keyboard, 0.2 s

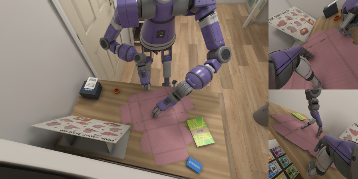R 13 812 513, 4 98 -20, 17 -21 -96, 23, tips 16 21 106, 16 73 108, 6 44 74, -10 40 66. L 98 815 346, -3 100 -3, 92 3 39, 96, tips 16 17 120, 21 -106 124, 2 -110 124, -13 -107 122. Base. Camera 828, -8 84 53, 100 10 0

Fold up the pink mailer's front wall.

R> a1 r1 s1 L> x1 middle 1 1 0
